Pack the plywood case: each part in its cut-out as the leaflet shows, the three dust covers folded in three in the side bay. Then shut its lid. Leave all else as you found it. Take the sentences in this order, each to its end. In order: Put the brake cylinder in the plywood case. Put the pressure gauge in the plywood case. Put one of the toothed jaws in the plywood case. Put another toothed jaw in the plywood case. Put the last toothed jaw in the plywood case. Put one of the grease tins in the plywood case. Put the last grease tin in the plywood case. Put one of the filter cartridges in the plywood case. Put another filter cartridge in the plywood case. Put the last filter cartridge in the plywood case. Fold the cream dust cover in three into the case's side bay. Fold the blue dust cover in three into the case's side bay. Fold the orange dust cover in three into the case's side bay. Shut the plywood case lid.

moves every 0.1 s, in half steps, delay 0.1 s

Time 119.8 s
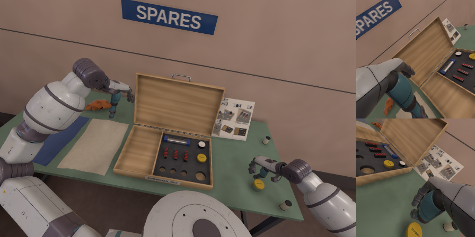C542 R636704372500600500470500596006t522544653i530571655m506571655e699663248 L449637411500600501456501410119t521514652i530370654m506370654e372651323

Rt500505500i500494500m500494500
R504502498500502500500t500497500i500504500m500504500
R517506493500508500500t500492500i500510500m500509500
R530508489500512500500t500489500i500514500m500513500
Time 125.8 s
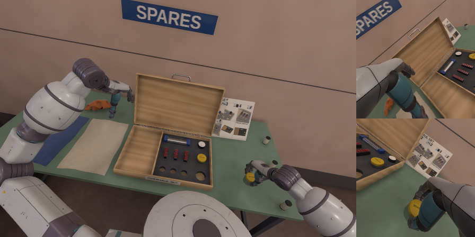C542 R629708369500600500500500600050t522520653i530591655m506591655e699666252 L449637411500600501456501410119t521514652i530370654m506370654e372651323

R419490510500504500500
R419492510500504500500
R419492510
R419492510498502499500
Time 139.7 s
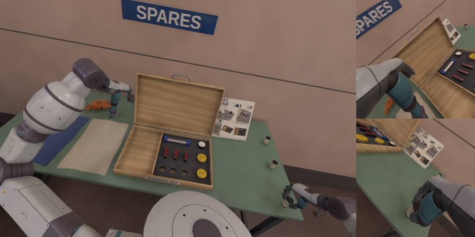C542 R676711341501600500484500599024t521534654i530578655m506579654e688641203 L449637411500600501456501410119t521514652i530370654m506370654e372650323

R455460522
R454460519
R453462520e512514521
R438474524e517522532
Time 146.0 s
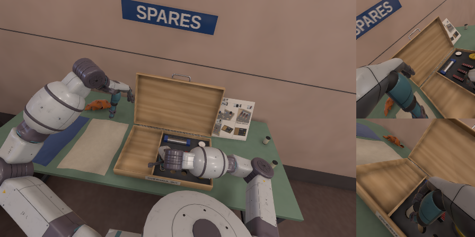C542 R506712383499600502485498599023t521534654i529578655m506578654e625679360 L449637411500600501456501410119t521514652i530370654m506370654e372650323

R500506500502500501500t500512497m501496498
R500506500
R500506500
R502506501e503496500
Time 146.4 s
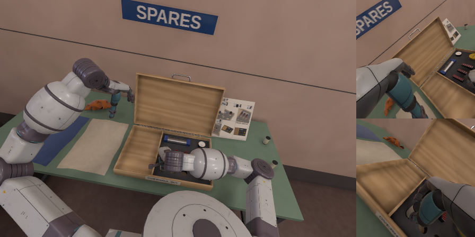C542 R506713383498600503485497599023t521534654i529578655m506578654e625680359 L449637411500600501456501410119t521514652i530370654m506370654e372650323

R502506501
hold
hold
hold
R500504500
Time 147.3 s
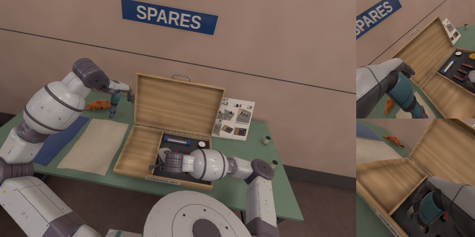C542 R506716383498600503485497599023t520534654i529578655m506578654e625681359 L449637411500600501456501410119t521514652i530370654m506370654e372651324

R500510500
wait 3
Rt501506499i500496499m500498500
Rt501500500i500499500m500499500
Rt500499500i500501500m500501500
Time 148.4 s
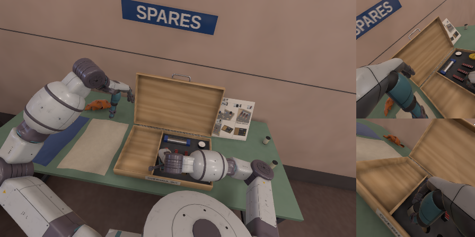C542 R506717383498600503485497599027t521532654i530579655m506580654e626682359 L449637411500600501456501410119t521514652i530370654m506370654e372651324

Rt500494500i500510500m500508500
Rt501493500i500510500m500509500
Rt501497499i500506499
hold
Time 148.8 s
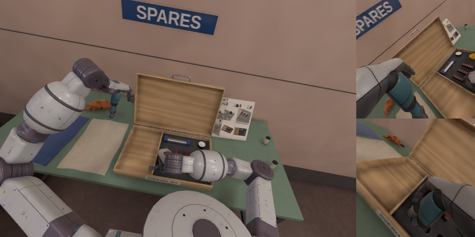C542 R506717383498600503485497599043t521525654i530589655m506589654e626682359 L449637411500600501456501410119t521514652i530370654m506370654e372651323

hold
hold
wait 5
R498482499498500499500
R498462499497500498500
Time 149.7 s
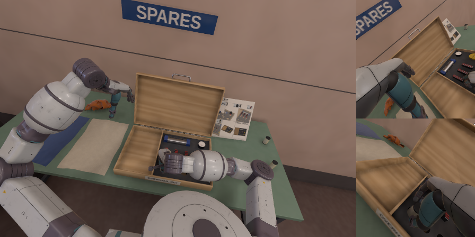C542 R506717383498600503485497599045t521525653i530590654m506590655e625681359 L449637411500600501456501410119t521514652i530370654m506370654e372651324

R500452500497500498500e491466509
R502454501497500498500e495466506
R517460500e511474498
R533466499e530482489
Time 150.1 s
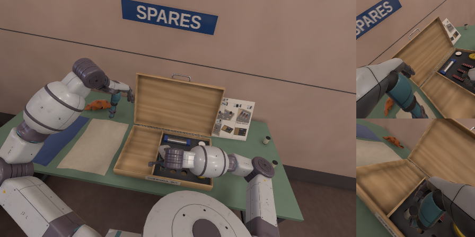C542 R507708383500600500485500599045t521525653i530590654m506590655e625675360 L449637411500600501456501410119t521514652i530370654m506370654e372650323

R543470499e541486485
R542472500e536486484
R524484500e524492490
R509494501
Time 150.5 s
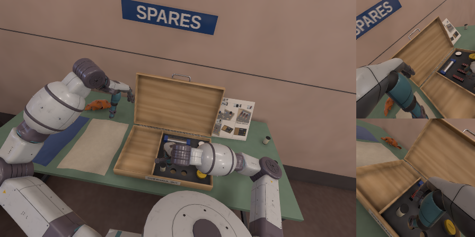C542 R515701383500600500485499599045t521525653i530590654m506590655e632673357 L449637411500600501456501410119t521514652i530370654m506370654e372650323

hold
hold
R541500505t500498500i500502500m500503500
R582500510t500496500i500504500m500505500
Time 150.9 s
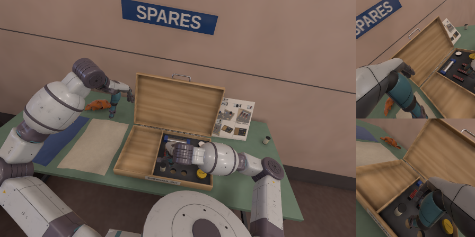C542 R515701383500600500485500599045t521525653i530590654m506590655e632673357 L448637411500600501456501410119t521514652i530370654m506370654e372651324

R605500512499500502500e599504438
R603502511e595502433
R599502513e589502431
R597502513e587502427
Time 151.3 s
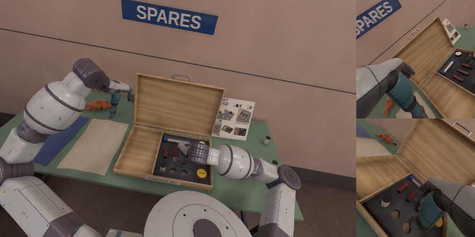C542 R537702385500600500484500599053t521521653i530594654m506595655e655674342 L449636411500600502456501410119t521514652i530370654m506370654e372650323

R599500513e582500424
R602500512e577500420
R601502511e570500420
R599502513e563498420
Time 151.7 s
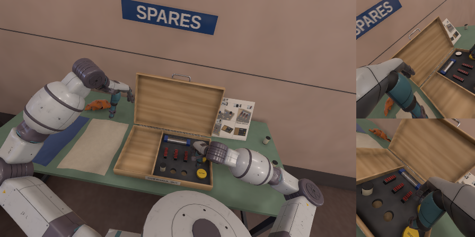C542 R558702388500600500484500599053t521521653i530594654m506595655e672674326 L449637411500600501456501410119t521514652i530370654m506370654e372651323

R598500514e559496419
R599502513e554496418
R599502513e549494419
R599502513e546494420
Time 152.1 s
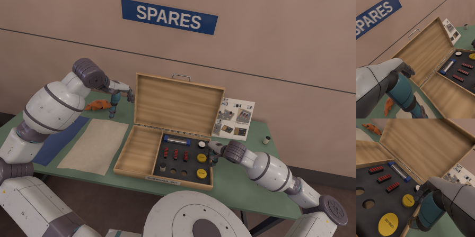C542 R576702391500600500484500599053t521521653i530594654m506595655e681673313 L449637411500600501456501410119t521514652i530370654m506370654e372651323

R599500513e538492424
R599502513e535492424
R599500513
R601502511
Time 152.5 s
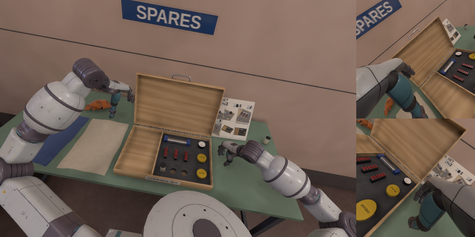C542 R600702394500600500484500599053t521521653i530594654m506595655e691671293 L449637411500600501456501410119t521514652i530370654m506370654e372650323

R599500513
R599502513
R599502513
R599500513e515486449
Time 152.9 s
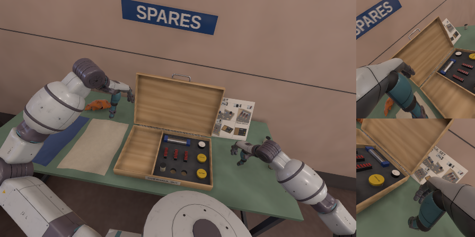C542 R618703396500600499484501599053t521521653i530594654m506595655e694670284 L449637411500600501456501410119t521514652i530370654m506370654e372650323

R598502511
R601500511
R601502511
R599500513
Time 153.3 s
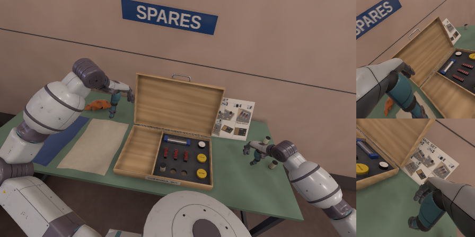C542 R639703399500600499484501599053t521521653i530594654m506595655e697668274 L449637411500600501456501410119t521514652i530370654m506370654e372651323

R599502513
R599502513
R599502513e502492487
R599500513
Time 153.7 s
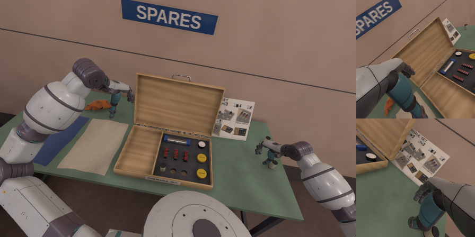C542 R663703402500600499484501599053t521521653i530594654m506595655e698667269 L449637411500600501456501410119t521514652i530370654m506370654e372651323

R599500513
R593504511
R567512506
R539518501
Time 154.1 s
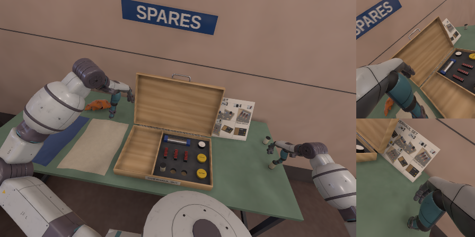C542 R681704405500600499484501599053t521521653i530594654m506595655e698667269 L449637411500600501456501410119t521514652i530370654m506370654e372650323

R521524498
R517522497
R511514498
hold
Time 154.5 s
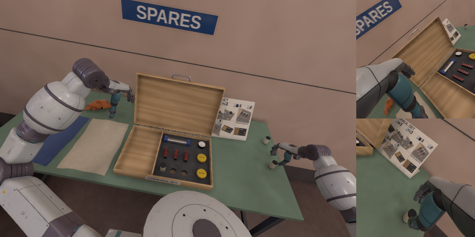C542 R688708404500600499484501599053t521521653i530594654m506595655e698668268 L449637411500600501456501410119t521514652i530370654m506370654e372650323

hold
R500500500
R500502500
R503516500
R506532499
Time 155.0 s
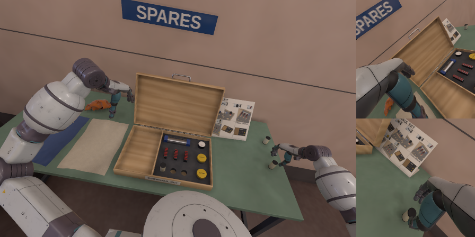C542 R688709404500600499484501599053t521521653i530594654m506595655e698668267 L449637411500600501456501410119t521514652i530370654m506370654e372650323

R506536499
R503532500
R500530500
R500530500
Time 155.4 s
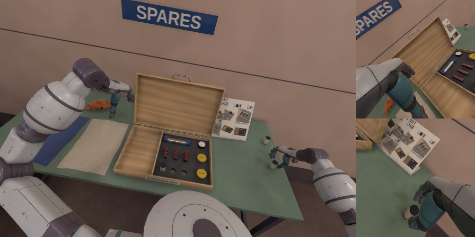C542 R689715404500600499484501599053t521521653i530594654m506595655e698669267 L449637411500600501456501410119t521514652i530370654m506370654e372650323

R500518500
hold
hold
Rt500502500i500499500m500498500
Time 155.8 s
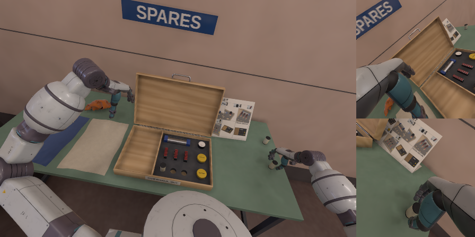C542 R689719404500600499484501599053t521521653i530594654m506595655e698670266 L449637411500600501456501410119t521514652i530370654m506370654e372650323

Rt500506500i500496500m500495500
Rm500495500
Ri500496500m500495500
Rt500503500i500496500m500495500
Rt500503500i500496500m500495500
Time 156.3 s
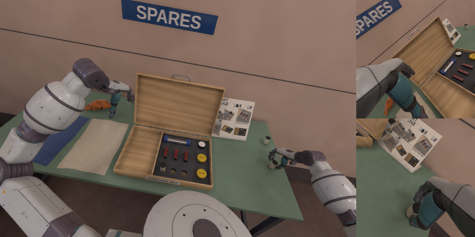C542 R689719404500600499484501599043t521527653i530590654m506590655e698670266 L449637411500600501456501410119t521514652i530370654m506370654e372650323

Ri500496500m500495500
Rt500503500i500496500m500495500
Rt500503500i500496500m500495500
Rt500503500i500496500m500495500
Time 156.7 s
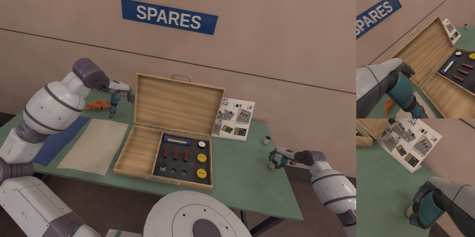C542 R689719404500600499484501599034t521529653i530585654m506583655e698670266 L449637411500600501456501410119t521514652i530370654m506370654e372650323

Rt500503500i500496500m500495500
Rt500503500i500496500m500495500
Rt500500501i500496500m500499500
Rt500499500i500496500
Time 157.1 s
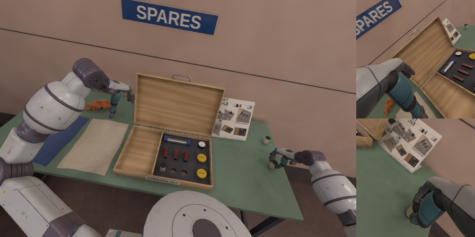C542 R689719404500600499484501599026t522532653i529581654m506578655e698670266 L449637411500600501456501410119t521514652i530370654m506370654e372650323

Rt500502500i501500500m500498499
Rt500507498i500499499m500497499
Rt500508498i500499499
Rt500508498i500497499m500497499
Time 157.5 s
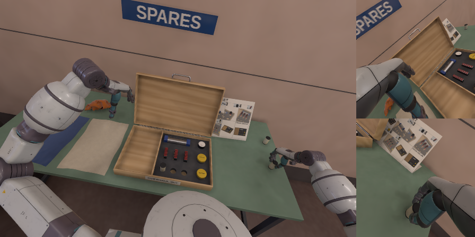C542 R689719404500600499484501599025t522533653i530579654m506578655e698670266 L449637411500600501456501410119t521514652i530370654m506370654e372650323

Ri500496499m500496499
hold
hold
R497488500
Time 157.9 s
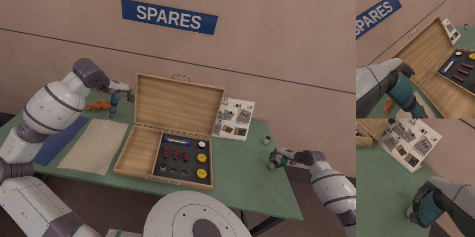C542 R689719404500600499484501599024t522533653i530579654m506577655e698670266 L449637411500600501456501410119t521514652i530370654m506370654e372650323

R497478500
R497470500
R494470501e500490503
R478466496e501486498
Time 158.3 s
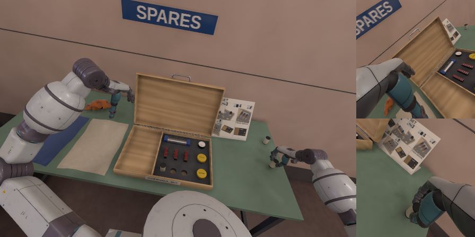C542 R689715404500600499484501599024t522533653i530579654m506577655e698670267 L449637411500600501456501410119t521514652i530370654m506370654e372650323

R462460495
R451458492
R450458494
R450460494t500508498i500496499m500496498
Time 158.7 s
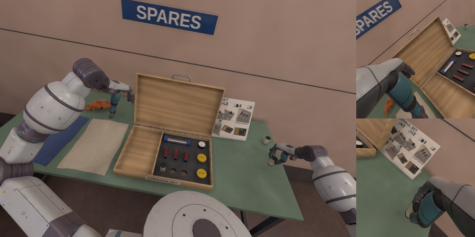C542 R679706403500600500484500599024t522533653i530579654m506577655e698667266 L449637411500600501456501410119t521514652i530370654m506370654e372651323

R449462493t500509498i500495499m500495498
R432476488t500510498
R414490482
R406498479
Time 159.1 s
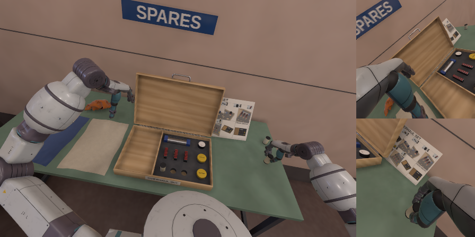C542 R668700401500600500484500599023t522534653i530579654m505577655e698666267 L449637411500600501456501410119t521514652i530370654m506370654e372651324

R405496478
R406498479e500496507
R406498479
R405496481
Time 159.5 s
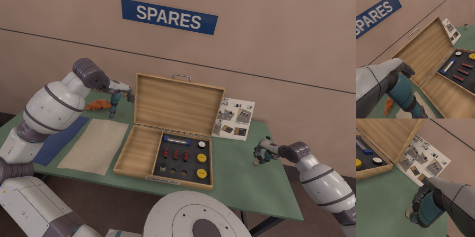C542 R648700396501600500485500599023t522534653i530579654m505577655e698666268 L449637411500600501456501410119t521514652i530370654m506370654e372651324

R404498480
R405498478
R405498478
R406498479e492502539
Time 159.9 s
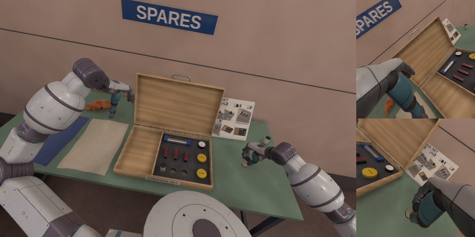C542 R625699391500600500485500599023t522534653i530579654m505577655e697668275 L449637411500600501456501410119t521514652i530370654m506370654e372651324

R405498481e489502546
R405496481e487502552
R405500478
R405498481
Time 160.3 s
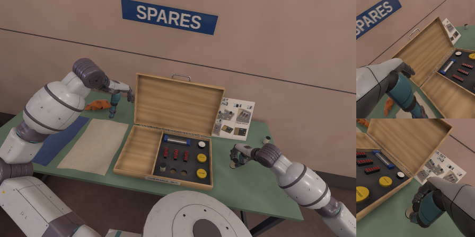C542 R605699386500600500485500599023t522534653i530579654m505577655e694669286 L449637411500600501456501410119t521514652i530370654m506370654e372650323

R405496481
R405496478
R406498479e467500577
R409500486
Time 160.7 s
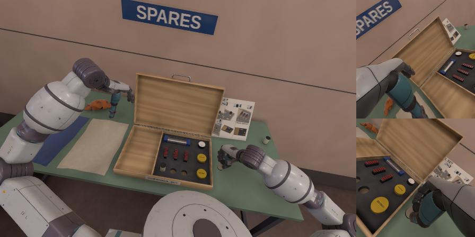C542 R588698382500600500485500599023t522534653i530579654m505577655e689670297 L449637411500600501456501410119t521514652i530370654m506370654e372650323

R411500493
R414502497
R414502497
R414500497e443500582
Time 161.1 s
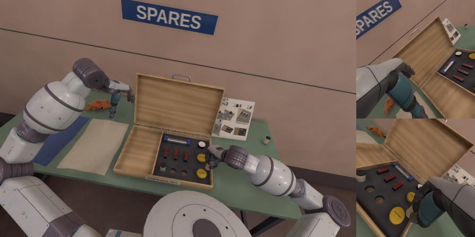C542 R569698381500600500485500599023t522534653i530579654m505577655e680671314 L449637411500600501456501410119t521514652i530370654m506370654e372650323

R414500497e440496580
R414500497e434498578
R414502497e432500574
R414502497e428498572
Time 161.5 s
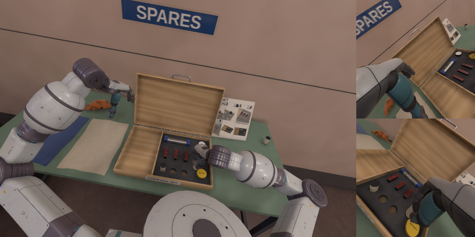C542 R551698380500600500484500599023t522534653i530579654m505577655e667672331 L449637411500600501456501410119t521514652i530370654m506370654e372651324

R415502498e426498568
R424510502t500509498i499494498m501495498e435504556
R435520505502500501500e438510544
R441524507t500507499i499495499e443512538
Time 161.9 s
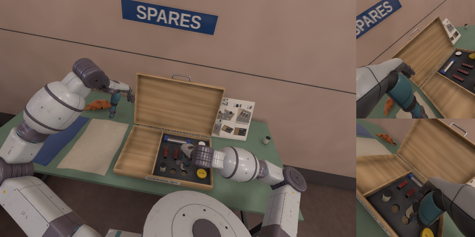C542 R534700380500600500484500599023t522534653i530579654m506577655e652671345 L449637411500600501456501410119t521514652i530370654m506370654e372651324

R444524506t500506499i500497499m500496498
R460522504m500496499
R482522502
R494522501
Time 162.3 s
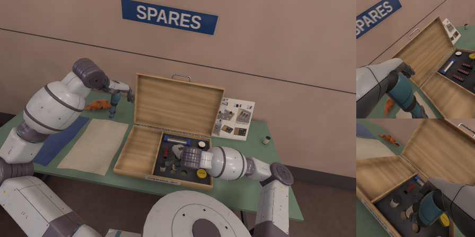C542 R524705381500600500485500599024t522533653i530578654m506577655e641675352 L448637411500600501456501410119t521514652i530370654m506370654e372651324

R494522501
R493522500
R493520500
R497512500
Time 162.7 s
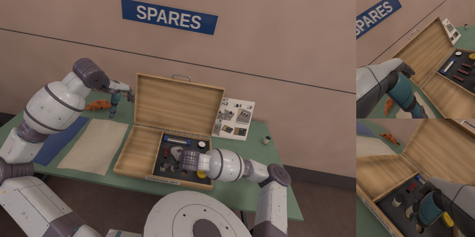C542 R522710381499600500485500599024t522533653i530578654m506577655e640678352 L449637411500600501456501410119t521514652i530370654m506370654e372651324

R500504500
hold
hold
R502502501500500497500
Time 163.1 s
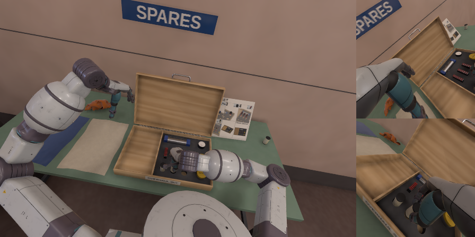C542 R522710381499600500485500599024t522533653i530578654m506577655e640678352 L449637411500600501456501410119t521514652i530370654m506370654e372651324

R502502501499500494500
R502502501
R500504500500500497500
R500506500
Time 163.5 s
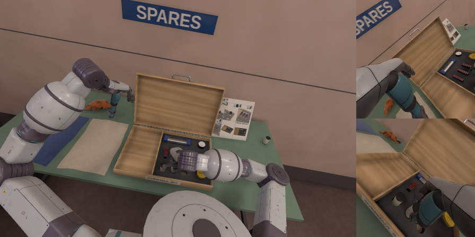C542 R523711381502600500485500599024t522533653i530578654m506577655e640678353 L449637411500600501456501410119t521514652i530370654m506370654e372651324

R500506500
R500506500
R500506500
R500506500e503496500
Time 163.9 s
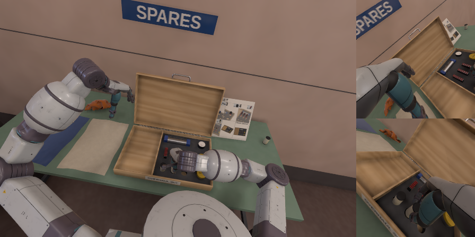C542 R523713381502600500485501599024t522533653i530578654m506577655e639679353 L449637411500600501456501410119t521514652i530370654m506370654e372651324

R500504500
R500502500
hold
hold
hold
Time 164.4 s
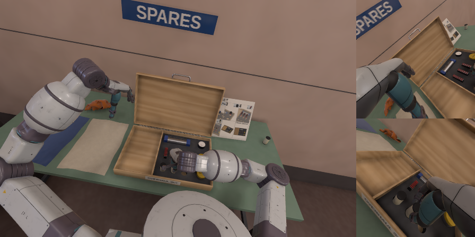C542 R523713381502600500485501599024t522533653i530578654m506577655e640678353 L449637411500600501456501410119t521514652i530370654m506370654e372651324

R500504500
R500510500
R500512500
R500510500
R500510500
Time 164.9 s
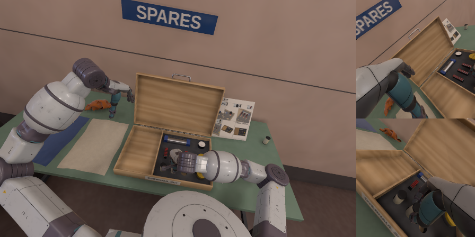C542 R523715381502600500485501599024t522533653i530578654m506577655e640680352 L449637411500600501456501410119t521514652i530370654m506370654e372651324

R500510500
hold
R500502500
hold
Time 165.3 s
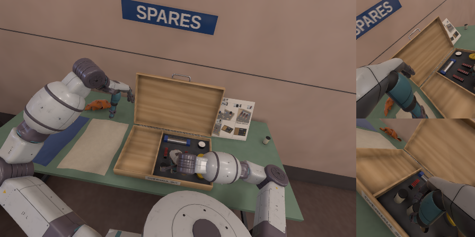C542 R523717381502600500485500599026t522532653i530579654m505578655e640680352 L449637411500600501456501410119t521514652i530370654m506370654e372651324

hold
Rt500505499i500498500m500497499
Rt500502500i500499500m500499500
Rt500499500i500501500m500501500
hold
Rt500499500i500501500m500501500
Rt500499500i500501500m500501500
Rt500497500i500503500m500503500
Rt500494500i500507500m500509500
Rt500493500i500509501m500512500
Rt500496500
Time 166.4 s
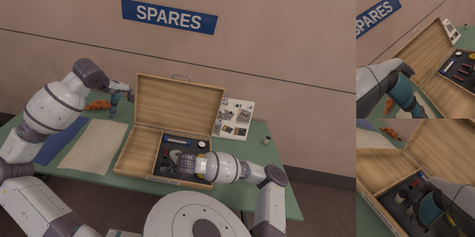C542 R523717381502600500485501599036t521527653i530585654m505584655e640680352 L449637411500600501456501410119t521514652i530370654m506370654e372651324

Rt500499500i500504500
hold
hold
hold
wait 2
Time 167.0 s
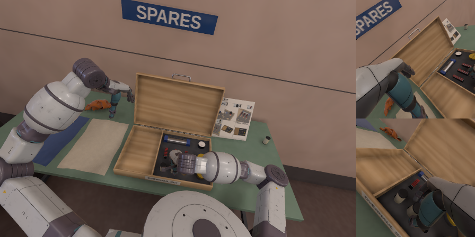C542 R523717381502600500485501599045t521525653i530590654m505591655e640680352 L449637411500600501456501410119t521514652i530370654m506370654e372651324

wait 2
R500482500500500503500
R500462500
R500452500500500503500
R503456500500500503500e504472501
